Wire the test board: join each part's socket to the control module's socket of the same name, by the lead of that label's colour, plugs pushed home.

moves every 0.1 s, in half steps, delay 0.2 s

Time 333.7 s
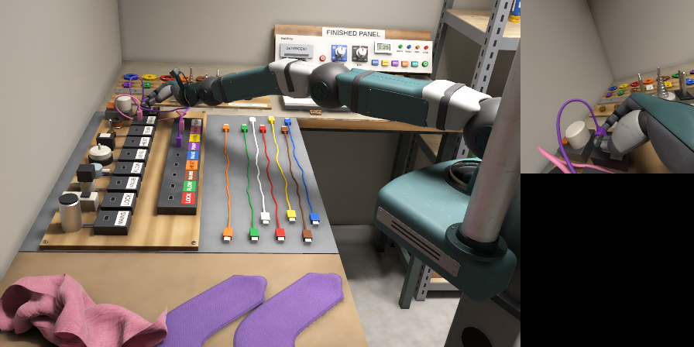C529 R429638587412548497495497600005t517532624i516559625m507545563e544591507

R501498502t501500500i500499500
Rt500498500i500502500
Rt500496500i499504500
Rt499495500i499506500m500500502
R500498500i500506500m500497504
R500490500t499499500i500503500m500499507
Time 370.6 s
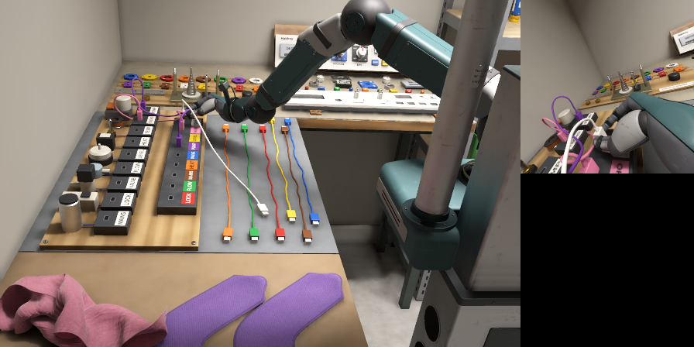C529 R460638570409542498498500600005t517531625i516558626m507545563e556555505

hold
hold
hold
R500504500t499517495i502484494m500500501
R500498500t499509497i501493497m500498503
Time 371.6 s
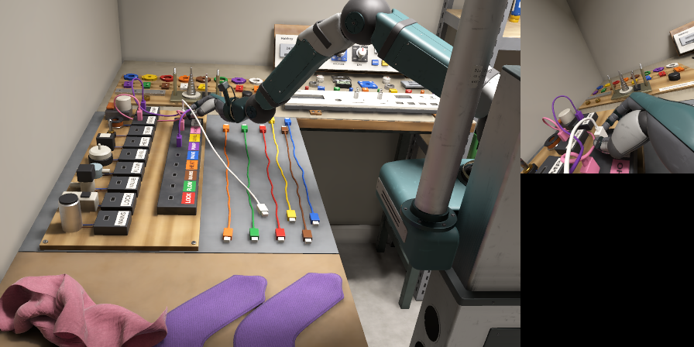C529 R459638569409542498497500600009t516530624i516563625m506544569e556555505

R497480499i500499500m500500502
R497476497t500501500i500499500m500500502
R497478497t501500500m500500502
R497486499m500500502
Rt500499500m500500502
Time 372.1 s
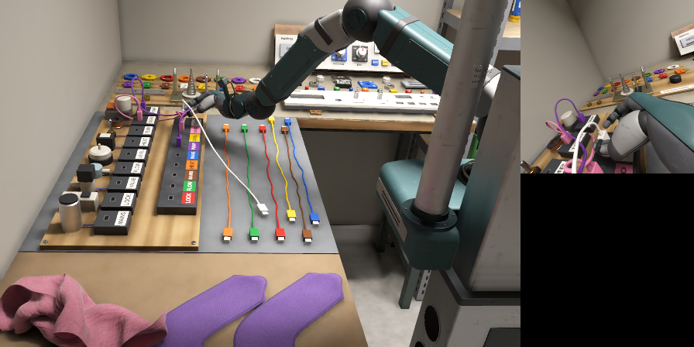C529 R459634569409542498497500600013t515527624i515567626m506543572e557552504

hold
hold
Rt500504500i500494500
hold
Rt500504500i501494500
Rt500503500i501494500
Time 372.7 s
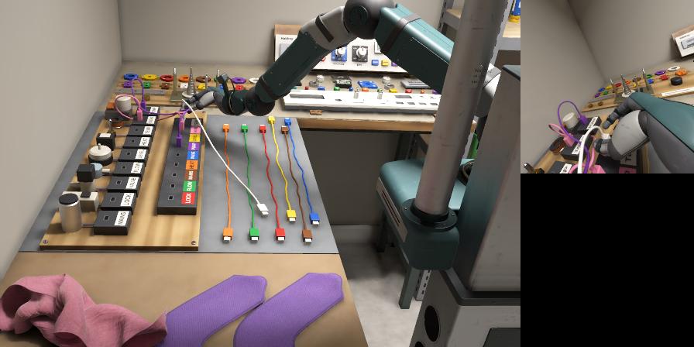C529 R459633569409542497497500600008t515530624i515563626m506543574e557552504

Rt500503501i501495500
Rt500503500
Rt500504500
Rt500503499i500495499
Rt501507498i501491497m500500498
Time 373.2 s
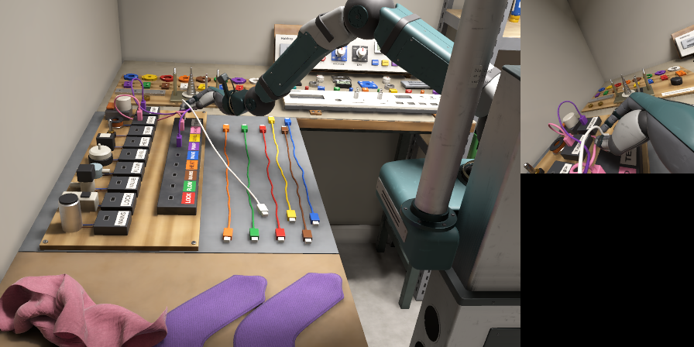C529 R459633569409542497497500600001t515534624i516557626m506543574e557552504

Rt500501500i500501500m500501500
hold
Rm500500501
R502502499
R502504499
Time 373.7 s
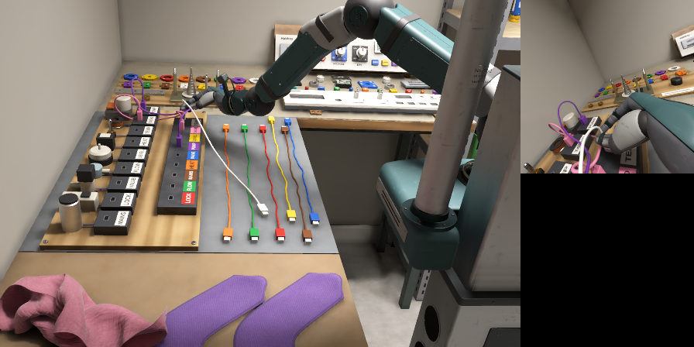C529 R459633569409542497497500600000t515537624i516556626m506544574e557552504

R502508499
R500512500
R500514500
R500520500t499501500
R500524500t498501500
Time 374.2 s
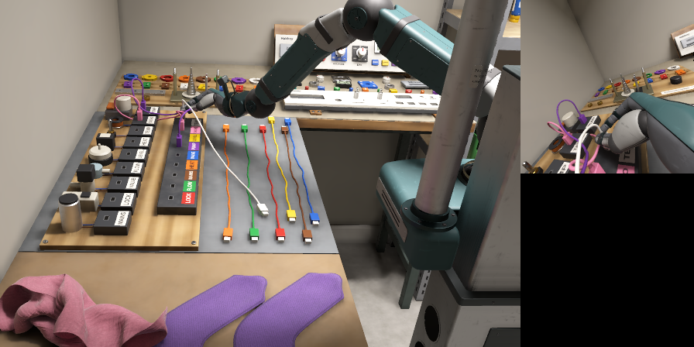C529 R459635569409542498497500600000t517537624i516557626m506544574e557553504

R499526498i499499500
R501530497t496500500
R501526497t495500500
R499528498
R498528501t494500500
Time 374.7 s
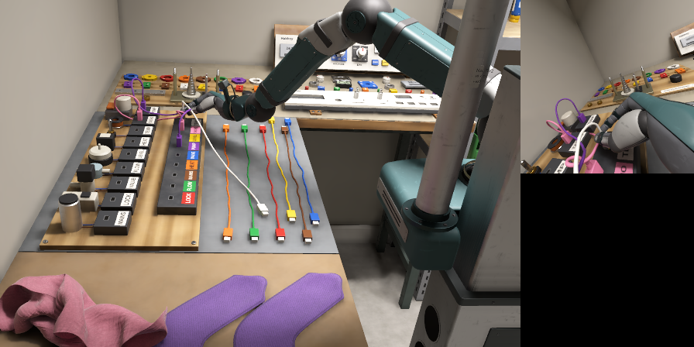C529 R459636569409540498497499600000t518537625i517556626m506544574e556555504

R498524501i498500500
R499518498
R499512498t493501499
R499502498i499500499
R500500500t494501499
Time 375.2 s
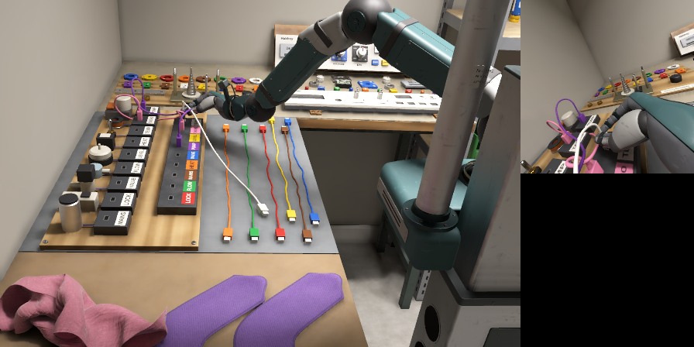C529 R459636569409541498497499600000t516537625i516556626m506544574e556555504

R500500500
hold
hold
hold
hold
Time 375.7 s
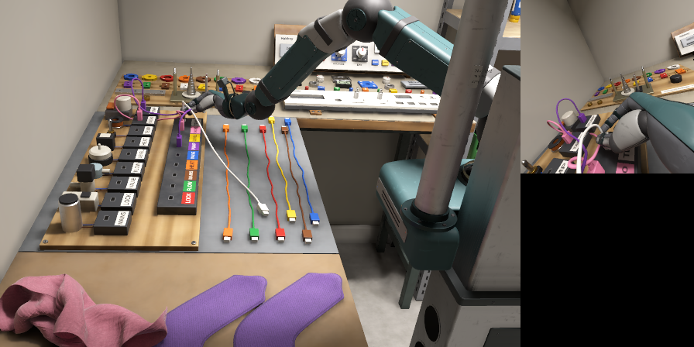C529 R459636569409542497497500600000t514537624i516557625m506544574e557553504

Rt496492500i497507500
R500500500t497488500i497510500
Rt497488500i498509500
Rt500492500i500504500
R500496500t503499500
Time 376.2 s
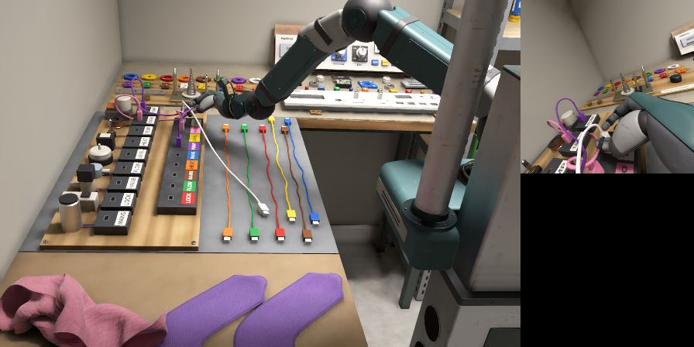C529 R459636569409542497497500600009t512529624i515564625m506544574e557553504

R500494500t503502500
Rt503502500
hold
hold
R506494500t501499500i500501500
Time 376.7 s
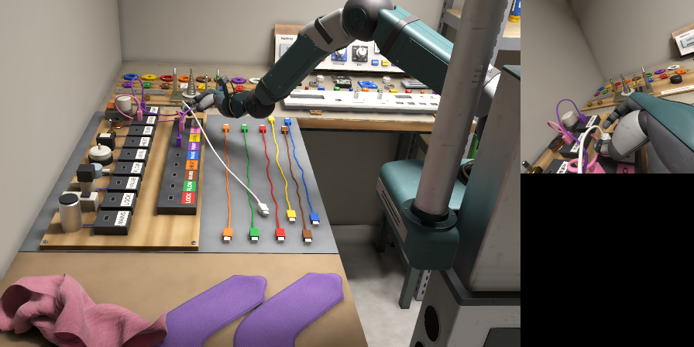C529 R459635569409542497497500600013t515527624i515566625m506544574e557553504

R515488499t500499500
R525482499500502500500
R536472500500504500500
R552448498500504500500
R567426492500506500500
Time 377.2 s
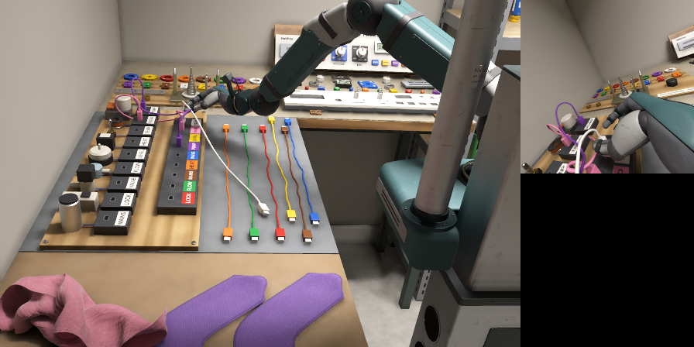C529 R464631569409542499499500600014t515527624i515567625m506544574e560548503

R576408481497506499500
R579402471490506495500
R584422450472508487500
R586452428452512479500
R583478414438516472500
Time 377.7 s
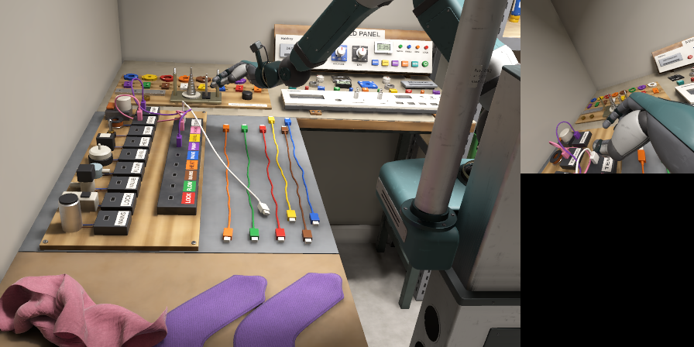C529 R482611565410544502504505600014t515527624i515567625m506544574e573528496

R578494410432520465500
R577502408432522461500
R577502408435524456500
R577502408438526453500
R576502406441530449500
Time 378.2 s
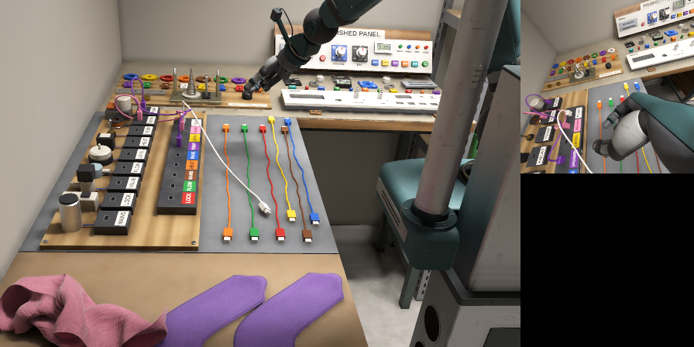C529 R504608541424564485529553579014t515527624i515567625m506544574e592510479

R576502406447530447500
R576504406451530441500
R576504404456528437500
R576504404461526433500
R576504404467524429500
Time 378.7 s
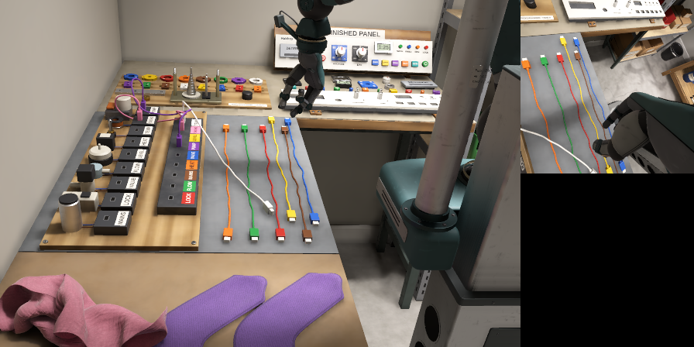C529 R528610513457583465578554531014t515527624i515567625m506544574e594508473

R575506408473520427500
R563506422480512435500
R548504440487506447500
R528502466493502469500
hold
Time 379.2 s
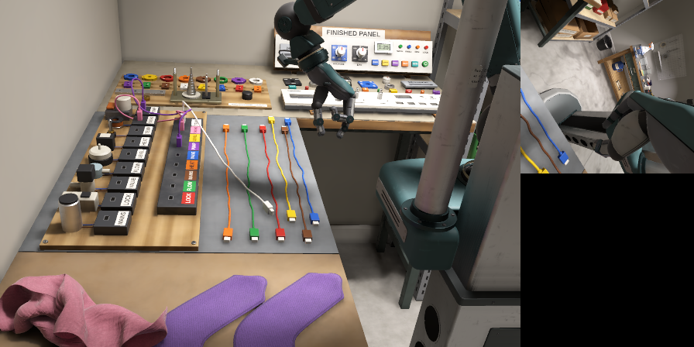C529 R547611490500588452599505510014t515527624i515567625m506544574e584512474

hold
hold
hold
B493500500
R502500499 B480500500
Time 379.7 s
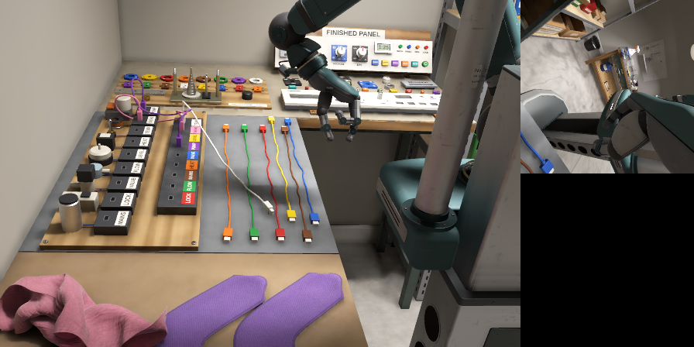C529 R549611489505587450599500510014t515527624i515567625m506544574e583513475

B466500500
B454500500
B445500500
B440500500
B439500500
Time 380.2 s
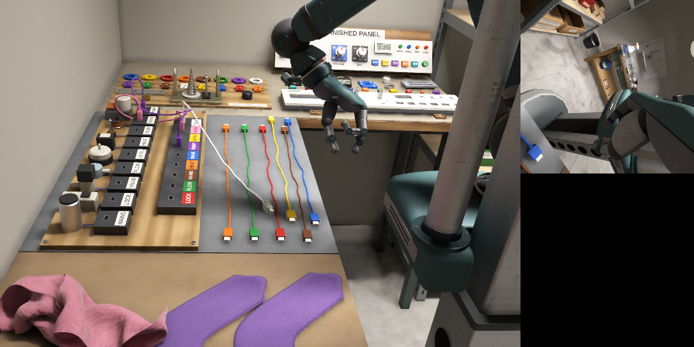C529 R550611470505587450599500510014t515527624i515567625m506544574e584513455

B442500500
B448500500
B456500500
B468500500
B482500500
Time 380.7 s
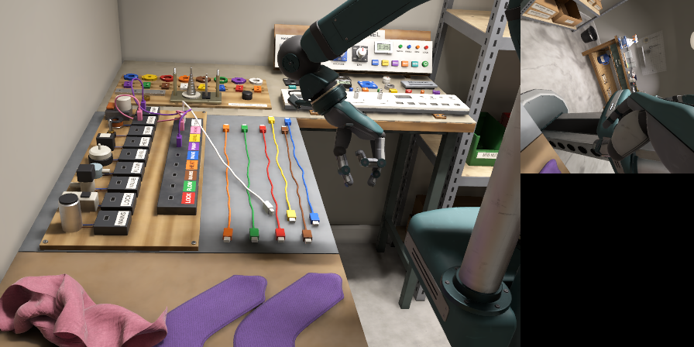C529 R552611442505587450599500510014t515527624i515567625m506544574e586513430

B494500503
B500500515
B501500532
B501500548
R499498496 B500500560
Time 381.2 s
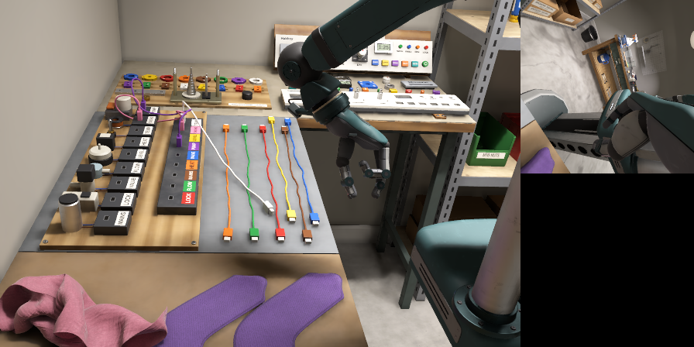C529 R551611434506587450599500513014t515527624i515567625m506544574e586513421

B500500566
B500500566
B500500560
B500500550
B500500536
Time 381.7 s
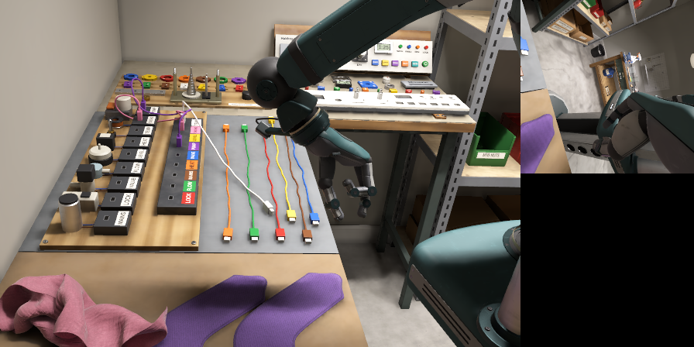C529 R542611415518587454593500537014t515527624i515567625m506544574e579513410

R501500502 B500500520
hold
R501500504
hold
hold
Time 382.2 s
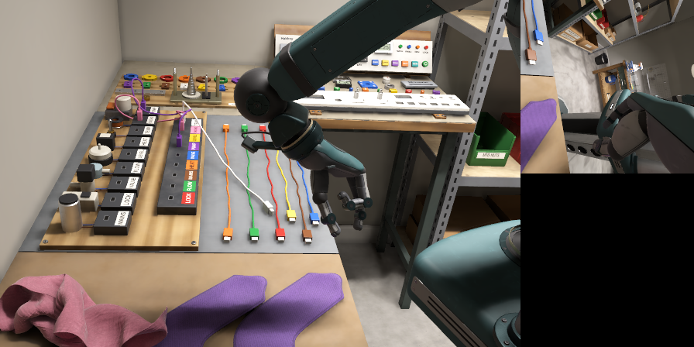C529 R540611409521587455590500543014t515527624i515567625m506544574e577513407

R500500500
hold
hold
R490510525500508500500
R479522553500518500500
R466534583500526500500
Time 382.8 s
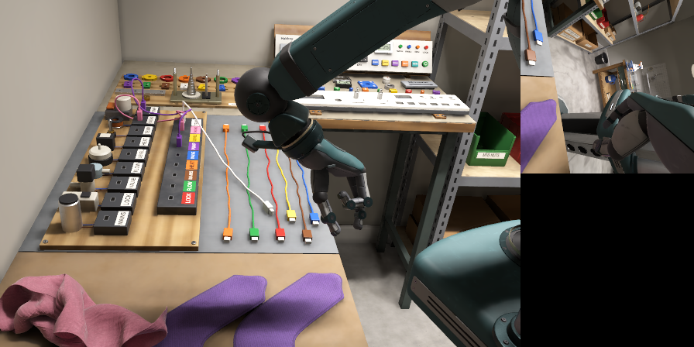C529 R540611410521587455590500543014t515527624i515567625m506544574e577513407

R457542603500530500500
R452546613500530500500
R452548613500528500500
R452548612501524502500
R450548612503522501500
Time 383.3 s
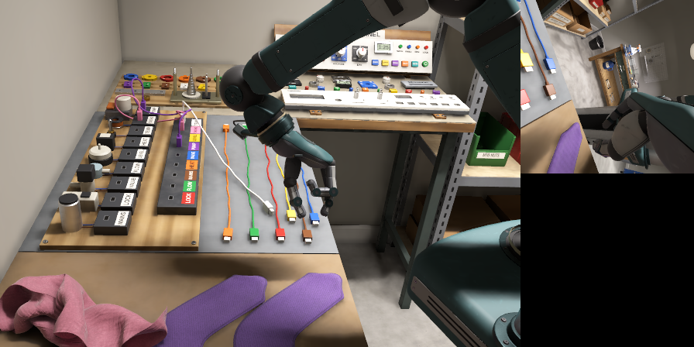C529 R530621435510586450598500519014t515527624i515567625m506544574e566522421

R450548612503520501500
R453548609503518501500
R460540594503514501500
R469530571501510502500
R480518539
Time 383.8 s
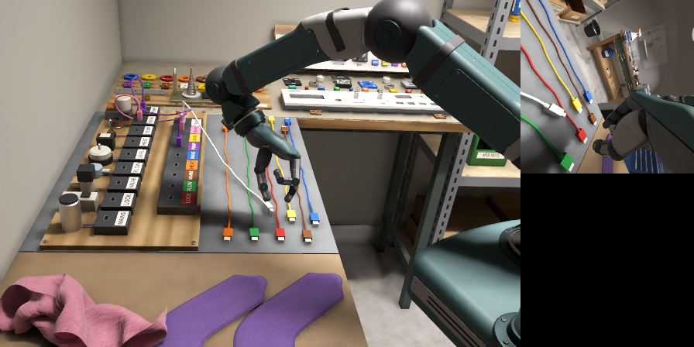C529 R517634465500586449600500500014t515527624i515567625m506544574e555545442

R492506514502502499500
hold
hold
hold
hold
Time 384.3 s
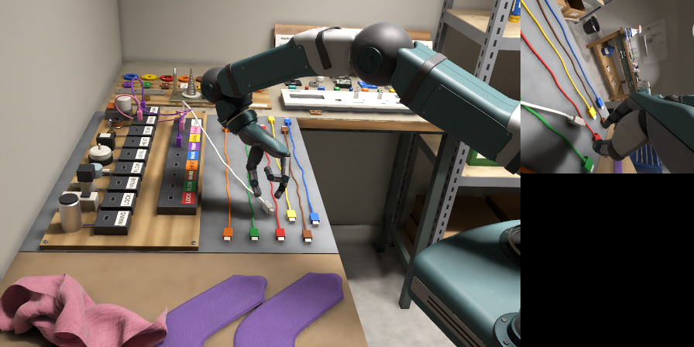C529 R513637472498587450600500496014t515527624i515567625m506544574e552556448

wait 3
B500500496
R500500500 B500500484
B500500466
R501500504 B500500450
B500500439
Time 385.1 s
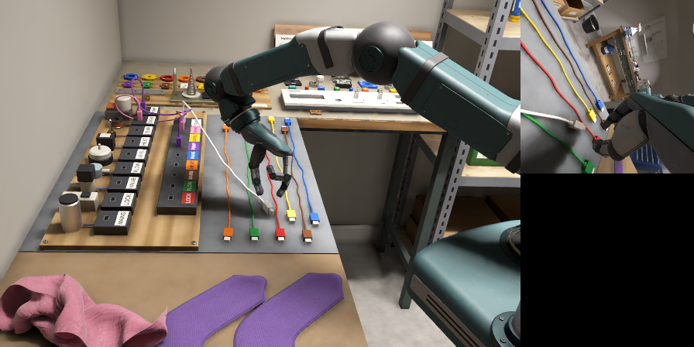C529 R515637475497587450600500493014t515527624i515567625m506544574e553556449

R503500503 B500500434
R503500501500500500500 B500500434
B500500440
B500500451
B500500466
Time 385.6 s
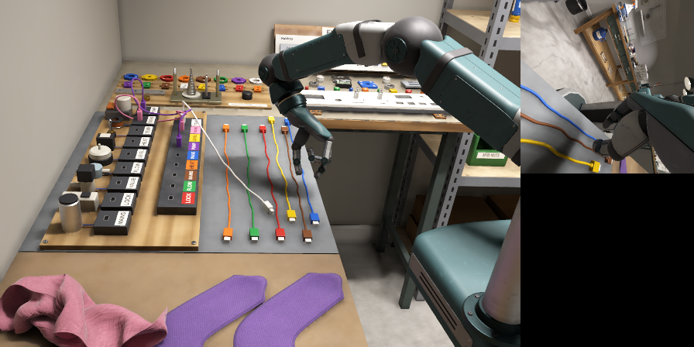C529 R539637498485587452596500470014t515527624i515567625m506544574e569556463

B500500483
R497498497 B505500496
B516500501
B531500501
R500504504 B544500500
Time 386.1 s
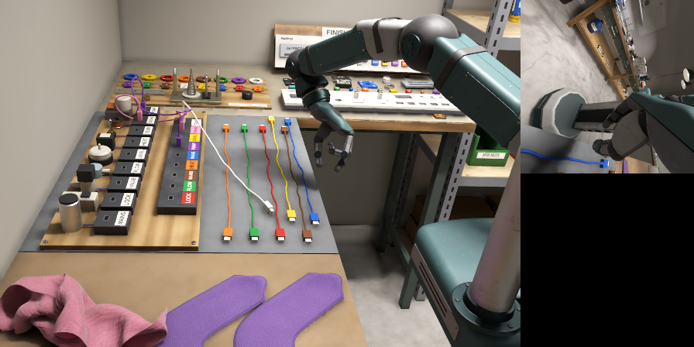C529 R548636506481587454593500463014t515527624i515567625m506544574e577556471

B554500500
B559500500
R501500502 B560500500
B556500500
B548500500
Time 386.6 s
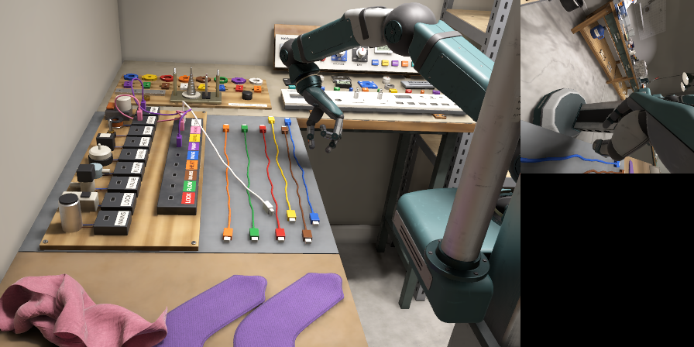C529 R546637532482587454593500463014t515527624i515567625m506544574e575556492

B537500500
B523500500
hold
hold
R500498496501498502500 B500500500
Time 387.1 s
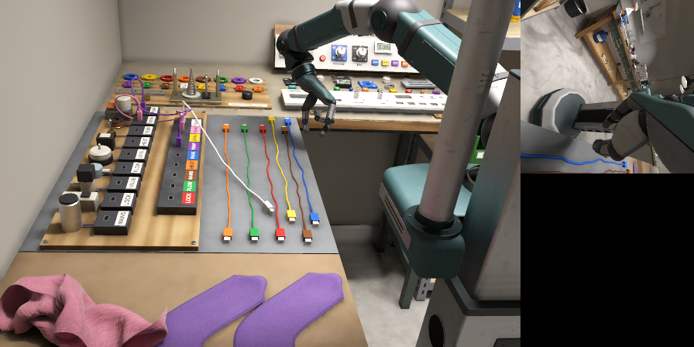C529 R545637553482586453593500463014t515527624i515567625m506544574e574556516

R497500492501492508500
R493502486502484516500
R490498472503474526500
R487498464504466535500
R485500465505460537500
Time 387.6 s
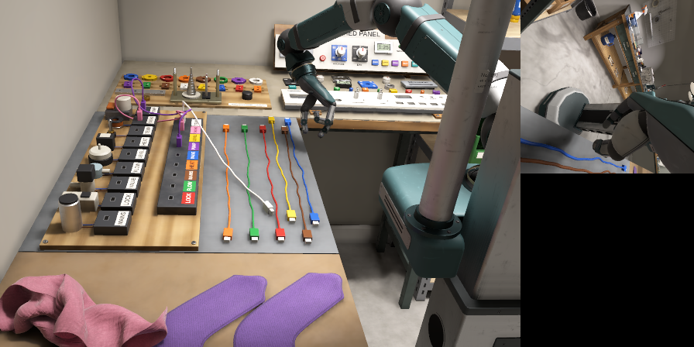C529 R544637550478585452595508470014t515527624i515567625m506544574e574552514

R482500464504458535500
R482498464506458534500
R482498464505458532500
R482498464507456530500
R483500466507456530500
